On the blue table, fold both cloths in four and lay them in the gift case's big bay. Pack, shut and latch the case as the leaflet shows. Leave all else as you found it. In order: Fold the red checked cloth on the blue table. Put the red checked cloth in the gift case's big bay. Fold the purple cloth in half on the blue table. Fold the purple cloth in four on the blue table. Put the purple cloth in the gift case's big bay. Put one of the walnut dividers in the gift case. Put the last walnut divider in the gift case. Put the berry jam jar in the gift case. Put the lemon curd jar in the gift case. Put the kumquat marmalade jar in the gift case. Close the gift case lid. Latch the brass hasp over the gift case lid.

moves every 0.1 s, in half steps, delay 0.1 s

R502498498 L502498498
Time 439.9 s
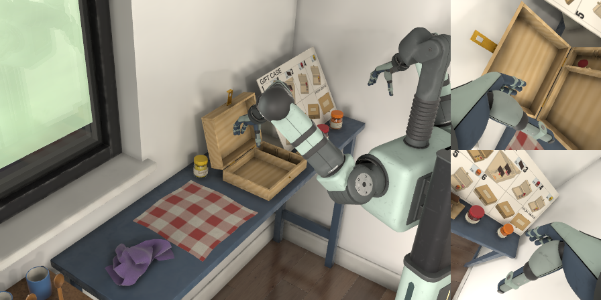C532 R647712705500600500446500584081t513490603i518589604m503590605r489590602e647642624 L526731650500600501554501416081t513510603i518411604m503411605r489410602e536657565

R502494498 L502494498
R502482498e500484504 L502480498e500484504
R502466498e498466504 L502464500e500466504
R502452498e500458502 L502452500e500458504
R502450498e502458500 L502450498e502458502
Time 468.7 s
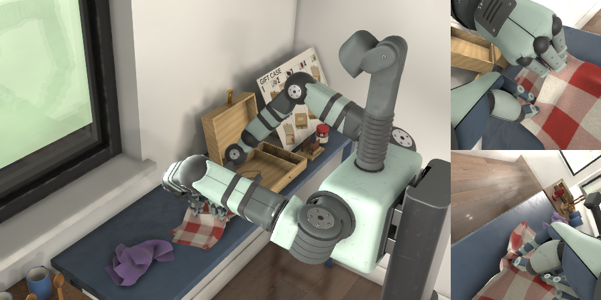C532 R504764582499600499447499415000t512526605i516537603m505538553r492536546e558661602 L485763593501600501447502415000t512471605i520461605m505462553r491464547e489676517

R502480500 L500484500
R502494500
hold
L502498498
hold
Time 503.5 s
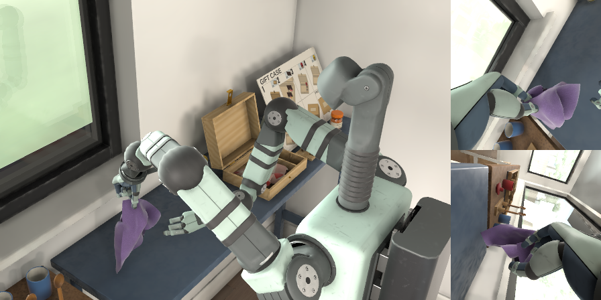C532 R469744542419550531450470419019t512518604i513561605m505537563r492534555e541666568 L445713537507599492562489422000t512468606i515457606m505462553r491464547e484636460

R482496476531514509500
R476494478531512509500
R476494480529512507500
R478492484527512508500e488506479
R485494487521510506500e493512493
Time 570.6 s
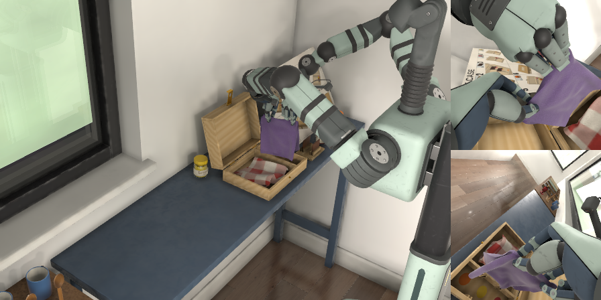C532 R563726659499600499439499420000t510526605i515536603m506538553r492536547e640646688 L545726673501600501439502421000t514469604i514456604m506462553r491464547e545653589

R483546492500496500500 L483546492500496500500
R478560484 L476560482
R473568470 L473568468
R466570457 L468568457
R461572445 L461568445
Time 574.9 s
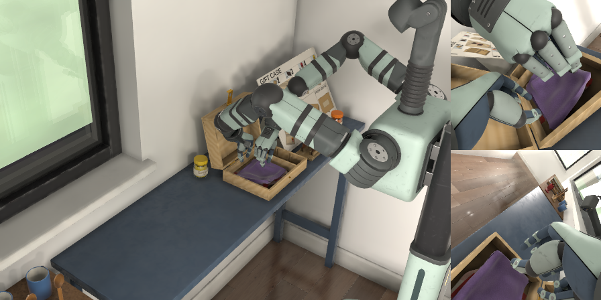C532 R541748633499600499441498419011t513523604i513556606m506537562r492534555e610660678 L523748646501600501440501420011t512477604i513444605m506464562r491466555e533660577

hold
hold
L504498500
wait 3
Li500498501m499500501
Lt500508502i500490502m499500508
Lt500519502i502480502m498488530
Lt500527500i505473499m498469540
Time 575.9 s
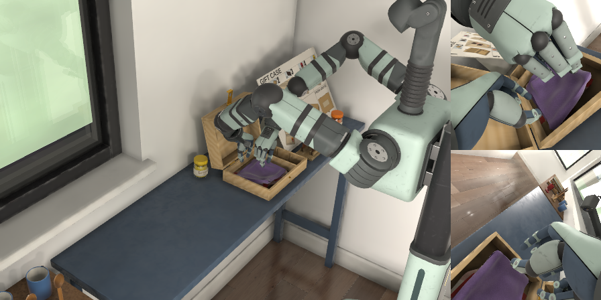C532 R541748633499600499441498419011t513523604i513556606m506537562r492534555e610660678 L523748646501600501440501420014t512479605i513441606m505464564r491466555e533660577

Lt500526497i505478497m499451532
Li505486497m501462514
Lm502475502
Lm502489499
Li501499500
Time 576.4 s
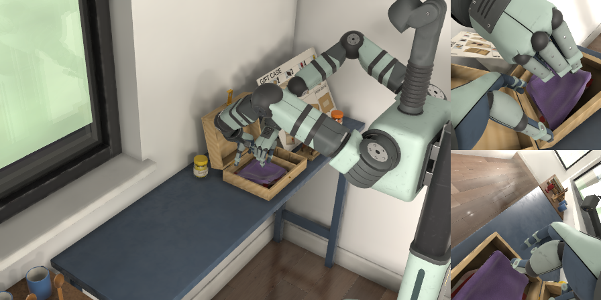C532 R541748633499600499441498419011t513523604i513556606m506537562r492534555e610660678 L523748646501600501440501420081t512510603i519411604m505414606r491466555e533660577

hold
Rt500497501i500503501m499499503 Lm500499500
Rt499488502i501512502m499501514
Rt499477501i503522501m498516533
Rt500473499i506527498m499543539
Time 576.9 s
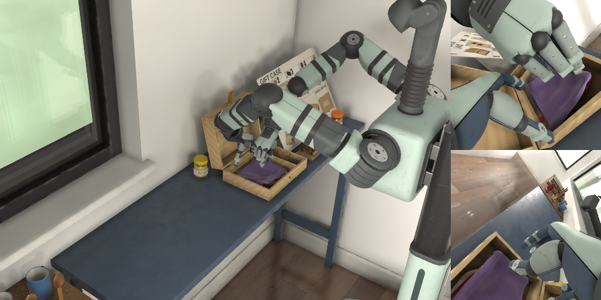C532 R541748633499600499441498419021t512517606i513564607m505536571r492534555e610660678 L523748646501600501440501420081t512511603i520412605m505410605r491466555e533660577

Rt501477497i506521497m500546528
Rm502533511
Rm502519500
Rm501509499
hold
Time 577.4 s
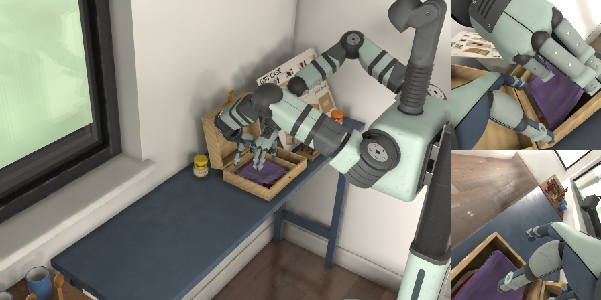C532 R541748633499600499441498419081t513490603i519588605m505587606r492534555e610660678 L523748646501600501440501420081t512511603i520412605m505410605r491466555e533660577

hold
R506492503500506500500t500505501i501499500m500499500 Lt500494501i500501500m500502500
R511486511500512500500t500509501i501495501m500495500 Lt500491501i500505500m500505500
R520478522500520502500t499511501i500493501m500492500 Lt500491501i500507500m500508500
R525474532500528502500t499511500i500492499m500490500 Lt500493500i500509500m500510500
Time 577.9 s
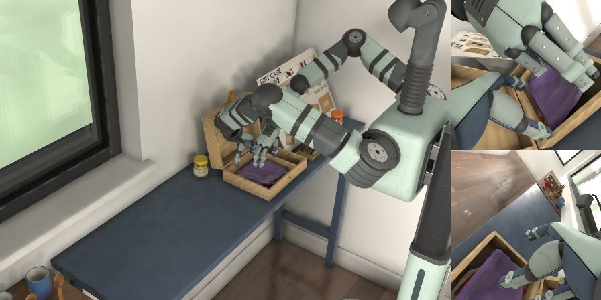C532 R542746635499600499436498423076t513496604i520582606m505586605r492534555e611659679 L523748646501600501440501420077t512504604i520416606m505414605r491466555e533660577

R530478539500534502500t500511500i500495499m500489500 Lt500495500i500504500m500506500
R532486543500536502500t500511500i500497498m500489500e547492530 L504498500500498500500i500503500m500505500
R534492545498536502500t500511500i500496499m500489500 L510494495500490500500t500494500i500503500
R534496547498536502500t500512500i500493500m500489500 L517490490500484500500t500499500i500502500
R536498545500534500500t500511500i500490500m500489500 L527486485500478502500t500501500e504470478
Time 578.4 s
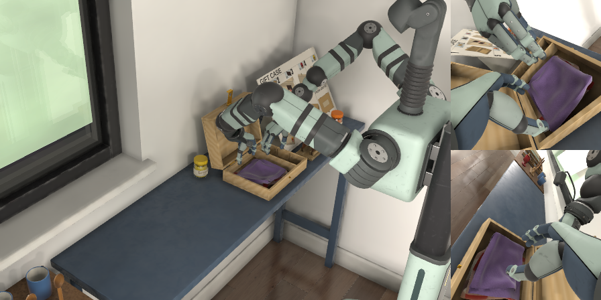C532 R551742648496600499413496451043t512514605i520572605m505568605r492534555e627654688 L525747646501600501446502416060t512496604i520424605m505423605r491466555e534657575

R536500545500534500500t500509500i500489500m500489500 L533482483498470502500
R534500547500536502500t500502500i500489500m500495500 L534480481498468500500
R535500549500536502500t500502500i500494500m500495500 L534480481500468500500
R534500547500536502500i500494500m500497500 L532480481500468502500
R534500545500536502500t500502499i500498499m500498499 L530482481498472502500
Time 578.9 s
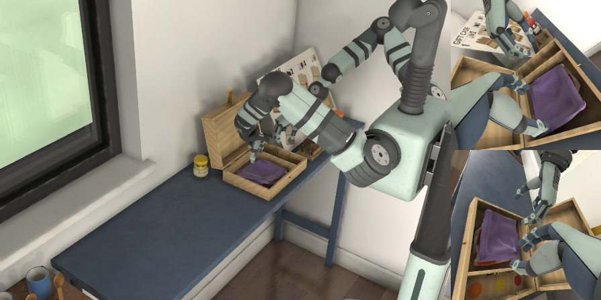C532 R560742662495600501402495484023t513522605i520559606m505557605r492534555e639652692 L533742641500600501473501404062t512498604i520424605m505423605r491466555e538646568

R534500547500536500500t501507498i500496499m500497499r500500499 L523486486498478500500
R534500547500534500500t500501500i500499500m500499500r499500500 L515492491500486500500
R532500545500534502500t500503500i500497500m500498500 L508496495500494500500
R532500547500536502500t500506499i500496499m500497499r500500498e531504507
R534498547500536502500t500498500i501500500m500501500r500500501
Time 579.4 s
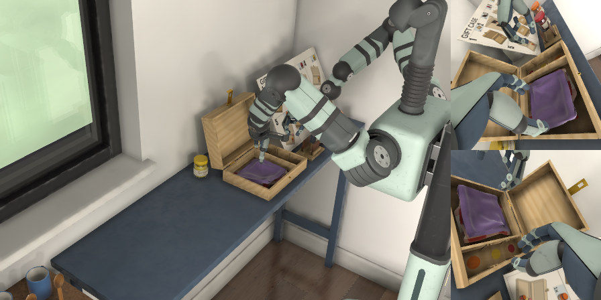C532 R569742675493600502402493518014t513527604i520554605m505554604r491534555e648652694 L537740639500600500484500401062t512498604i520424605m505423605r491466555e540642566

R536500545500536502500t500496501i500502501
R534504547500536500500m500502501
R537510549500536500500
R537522553500534502500
R537532553500530502500
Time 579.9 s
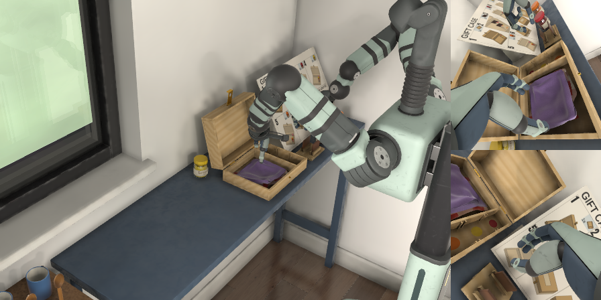C532 R578744688493600504412492547020t513523605i520556606m505556605r491534556e653652695 L537740639500600500484500401062t512498604i520424605m505423605r491466555e540642566

R532532543500524500500
R523524528500516500500
R511510511
R504502502502502500500
hold
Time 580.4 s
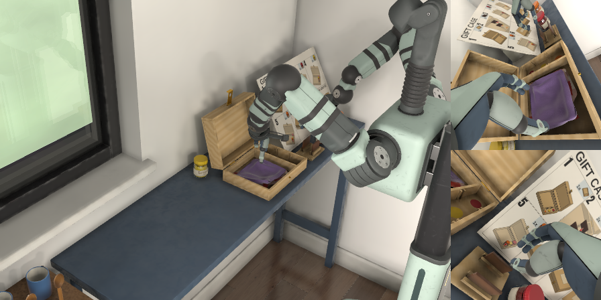C532 R584750697493600505421491560020t513523605i520556606m505556605r491534556e656657697 L537740639500600500484500401062t512498604i520424605m505423605r491466555e540642566

R500498496
hold
hold
R500498496
R499498494
hold
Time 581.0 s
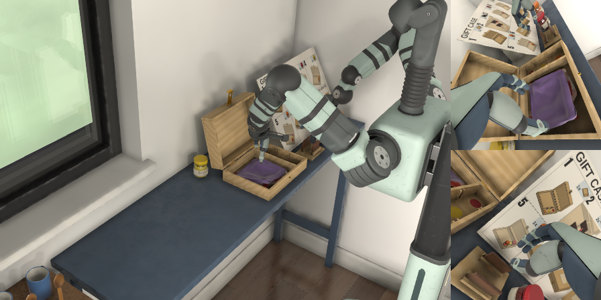C532 R584750696493600506421491560020t513523605i520556606m505556605r491534556e656656697 L537740639500600500484500401062t512498604i520424605m505423605r491466555e540642566

hold
hold
R504512498
R506526497500498500500
R508536499500496500500e503534516
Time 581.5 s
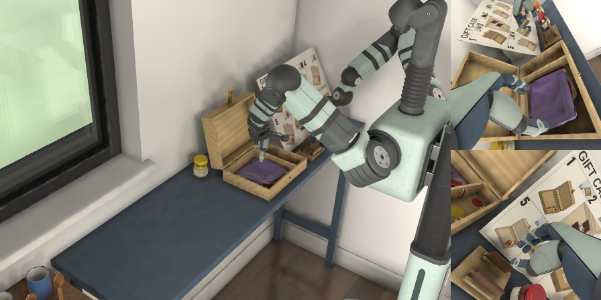C532 R584753696493600505420491560020t513523605i520556606m505556605r491534556e655658698 L537740639500600500484500401062t512498604i520424605m505423605r491466555e540642566

R508540499
R504536500
R502530498
R502522496
R502516498
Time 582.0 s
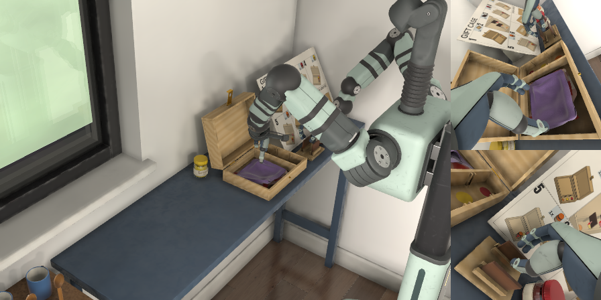C532 R585762696493600505419492559020t513523605i520556606m505556605r491534556e654664700 L537740639500600500484500401062t512498604i520424605m505423605r491466555e540642566

R500508500
R502502498500498500500 L502498498
hold
hold
Rt500503500i500497500m500498500
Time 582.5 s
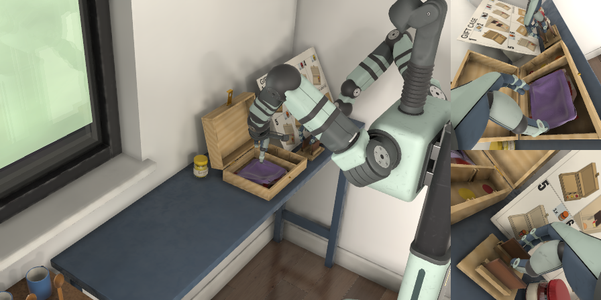C532 R585764696493600505419492558020t513523605i520556606m505556605r491534556e654666701 L537740639500600500484500401062t512498604i520424605m505423605r491466555e540642566

Rt500506500i500493500m500495500
Rt500506500
Rt500506500i500493499m500495500
Rt500505500i500493499m500495500
Rt500505500i500494500m500495500
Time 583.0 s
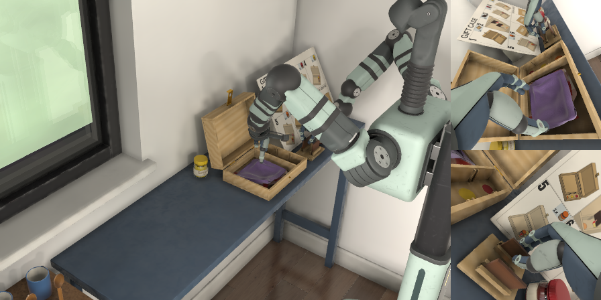C532 R585764696493600505419492558006t513530605i520548605m505550605r491534556e654666701 L537740639500600500484500401062t512498604i520424605m505423605r491466555e540642566

Rt500505500i500495500m500495500
Rt500501500i500500499m500495500
Rt500505498i499496498m500499499r500500499
Rt501510496i499495498m500498498r500500498
Rt501514495i498493498m499497497r500500497
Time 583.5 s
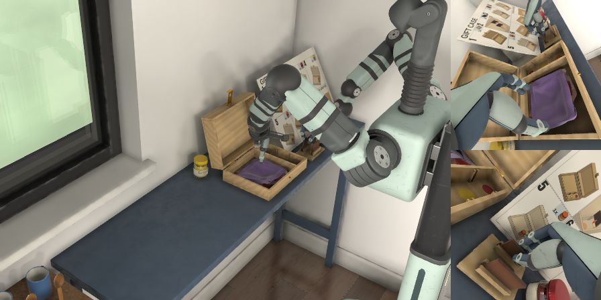C532 R585764696493600505419492558001t513532605i520545606m506546605r491534555e654666701 L537740639500600500484500401062t512498604i520424605m505423605r491466555e540642566

Rm499496497
Rm499495498r500500498
Rr500500498
Rr500500498
hold
Rr500500498
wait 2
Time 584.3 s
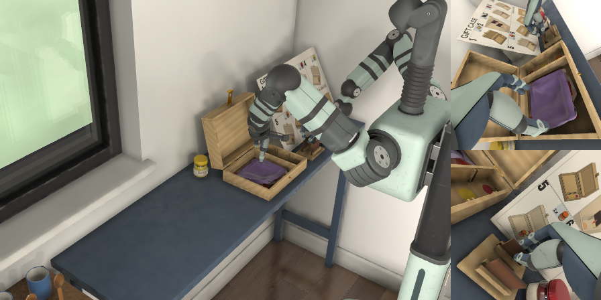C532 R585764696493600505419492558000t513533605i520545606m505545605r491534550e654666701 L537740639500600500484500401062t512498604i520424605m505423605r491466555e540642566

Rr500501498
hold
R500498498
R500494498
R502484498i499492497r500501499
R500474498
R495460494
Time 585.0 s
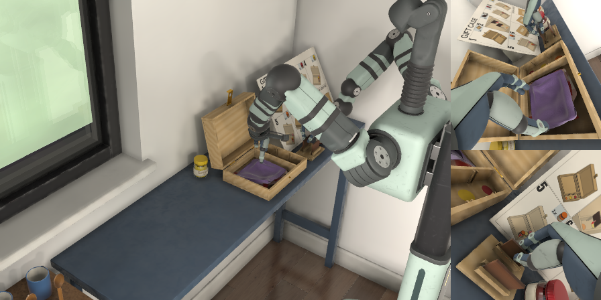C532 R585762696493600505419492558000t512533605i520545606m505545605r491535548e655665701 L537740639500600500484500401062t512498604i520424605m505423605r491466555e540642566

R487446489
R472432482500502500500
R458426476
R441440469e441456467
R426460463e420470465
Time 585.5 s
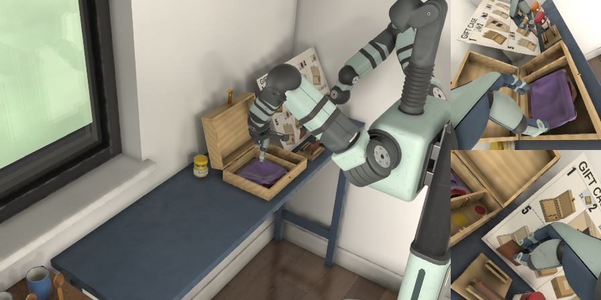C532 R579747693493600505419491559000t512533605i521544606m505546605r491536547e651653695 L537740639500600500484500401062t512498604i520424605m505423605r491466555e540642566

R422486461500502500500e408486464
R426506463
R439522469
R454532476
R466536481
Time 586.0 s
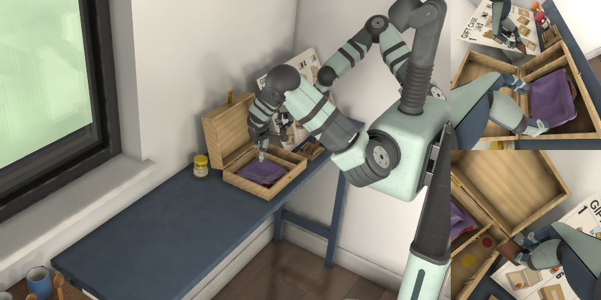C532 R558746683493600505420492559000t512533605i521544606m505546605r491536547e625652685 L537740639500600500484500401062t512498604i520424605m505423605r491466555e540642566

R470536483
R477526488
R485516491
R496506496
R502502498
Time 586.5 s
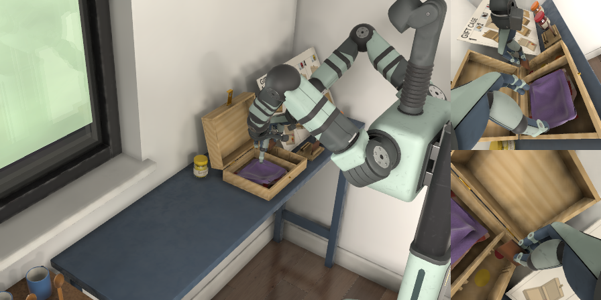C532 R551753680493600505420491559000t512533605i521544606m505546605r491536547e618656683 L537740639500600500484500401062t512498604i520424605m505423605r491466555e540642566

R502498500500502500500
R502498498
hold
hold
R506500501492506505500
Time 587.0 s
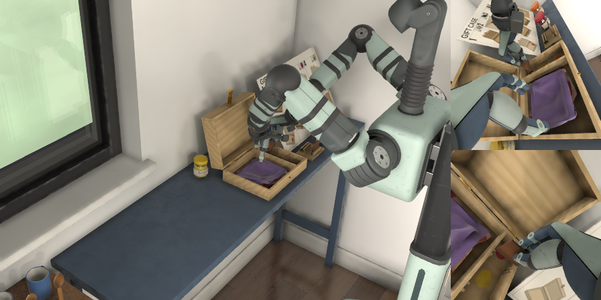C532 R551754680493600505420491560000t512533605i521544606m505546605r491536547e617657683 L537740639500600500484500401062t512498604i520424605m505423605r491466555e540642566

R508502501487512511500
R508506501487512511500
R506510501489510509500
R506510503
R506508501
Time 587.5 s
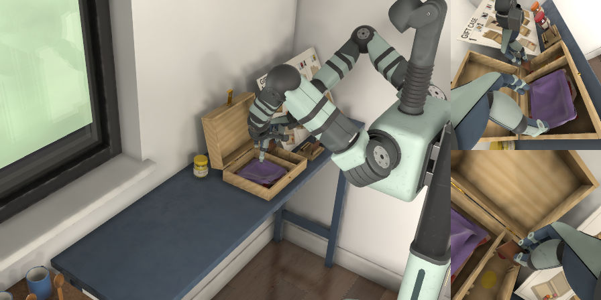C532 R552756680486599496427492568000t512533605i521544606m505546605r491536547e621659687 L537740639500600500484500401062t512498604i520424605m505423605r491466555e540642566

R504506500502500500500
R502506498506500497500t503512496i497493497m500495497
R500508496509500493500
R497510494509500491500
R497510494509500493500
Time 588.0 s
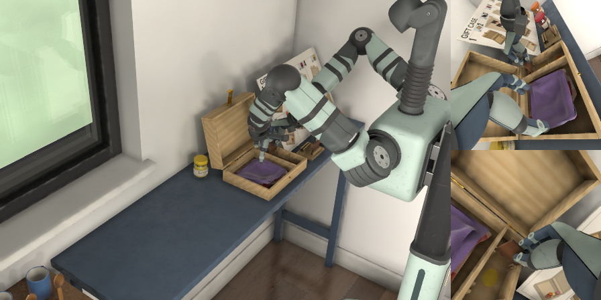C532 R553758680488599500427491567000t513533605i520544605m505546605r491536547e618660685 L537740639500600500484500401062t512498604i520424605m505423605r491466555e540642566

R497508494510500495500
R500504496
R502500498502502498500
hold
hold
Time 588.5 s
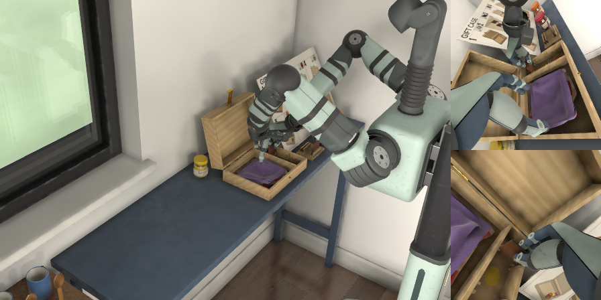C532 R552760679492600506426490567000t513533605i520544605m505546605r491536547e613661681 L537740639500600500484500401062t512498604i520424605m505423605r491466555e540642566

hold
hold
R502498500
R502500502
hold
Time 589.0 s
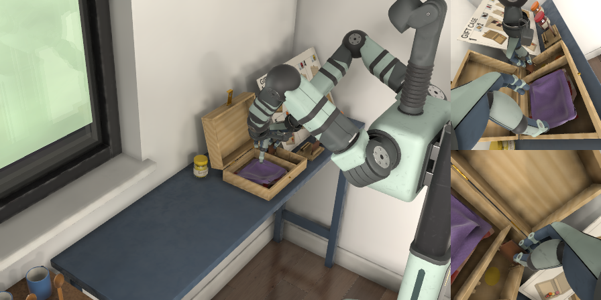C532 R552760679493600506426491567000t513533605i520544605m505546605r491536547e613661681 L537740639500600500484500401062t512498604i520424605m505423605r491466555e540642566

hold
hold
R502488500
R504476500
R504472498
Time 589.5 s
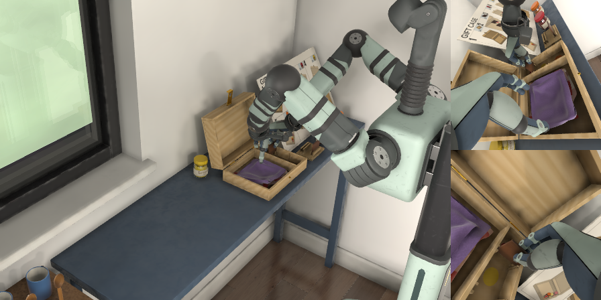C532 R552757680492600506426490567000t513533605i519544605m505546605r491536547e614659681 L537740639500600500484500401062t512498604i520424605m505423605r491466555e540642566

R502476498
R502486498
R502494498
hold
hold
R504496500493498509500e522510524
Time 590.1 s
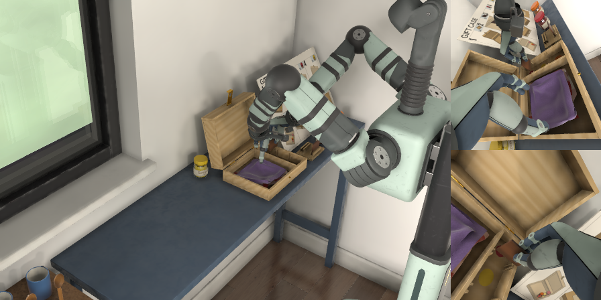C532 R552754679493600506426491567000t513533605i520544605m505546605r491536547e615657681 L537740639500600500484500401062t512498604i520424605m505423605r491466555e540642566

R506494499487498515500
R508500499487498513500
R506506499493498509500
R504508500t502513496i499494498
R504506502
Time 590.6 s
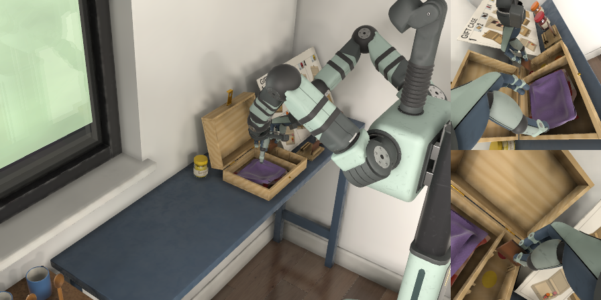C532 R553755679483599497426489567000t513533605i520544605m505546605r491536547e621659687 L537740639500600500484500401062t512498604i520424605m505423605r491466555e540642566

R502506500502500498500
R500506498506500495500
R499508494508500495500t502512495i498492497
R499510492509500493500
R497510492509500493500
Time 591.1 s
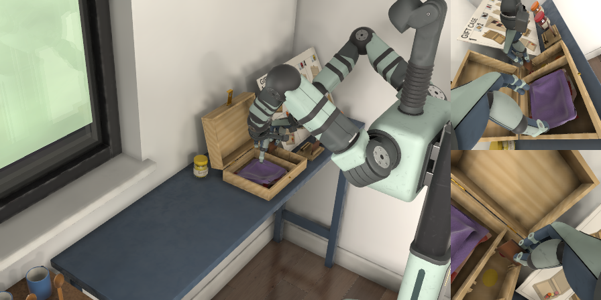C532 R553757679486599502426489566000t513533605i520544606m505546605r491536547e617660684 L537740639500600500484500401062t512498604i520424605m505423605r491466555e540642566

R497508494507500493500
R500504496506500495500
hold
hold
R502506500
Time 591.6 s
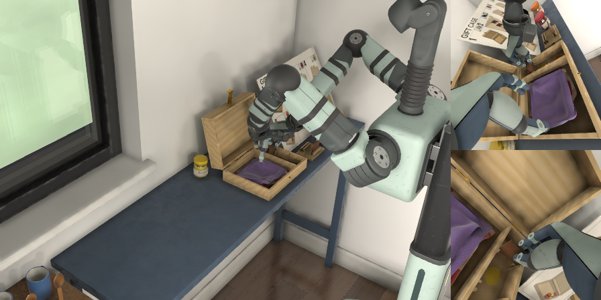C532 R552759679490599507425488566000t512533605i520544606m505546605r491536547e614661682 L537740639500600500484500401062t512498604i520424605m505423605r491466555e540642566

R502516500
R502520498
R502518498
R502514498
R504512498
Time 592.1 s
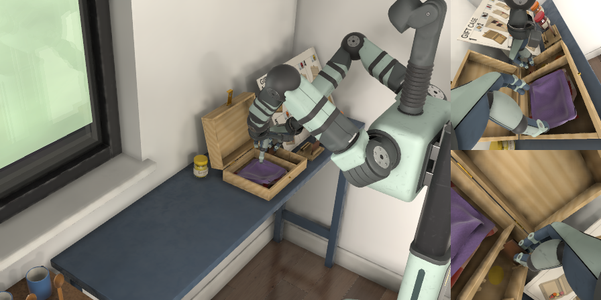C532 R552763679490599507425488566000t512533604i520544606m505546605r491536547e612664682 L537740639500600500484500401062t512498604i520424605m505423605r491466555e540642566

hold
hold
hold
Rt501506498i499496498m500497499
Rt500499500i500499500m500499500
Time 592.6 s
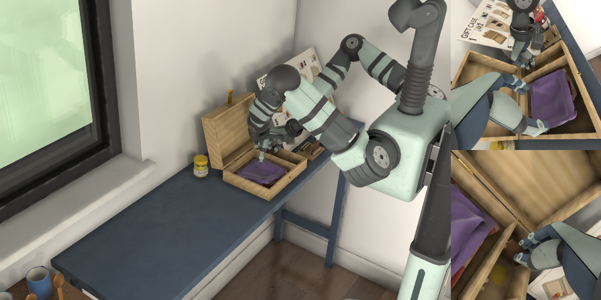C532 R552764679490599507425488566000t512533604i520544606m505546605r491536547e612664682 L537740639500600500484500401062t512498604i520424605m505423605r491466555e540642566

Ri500501500m500501500
Rt500499500
Rt500499500i499501499m500501499
hold
Rt500495500i500505500m500505500
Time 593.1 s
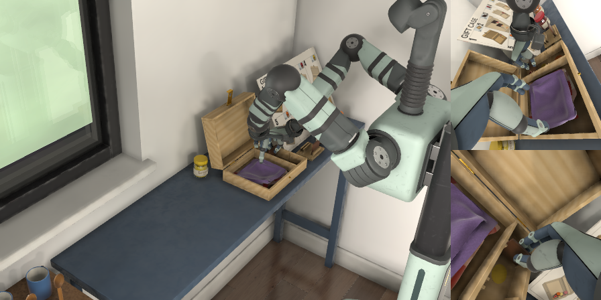C532 R553764679490599507425488565004t512531604i520547606m505549605r491536547e612664682 L537740639500600500484500401062t512498604i520424605m505423605r491466555e540642566

Rt500492500i501512500m500509500r500499504
Ri500510499m500509500r500498505
Ri500505499m500504500r500498506
Rt501498500i499500500m500499500r500499504
Rm500498500r500500503
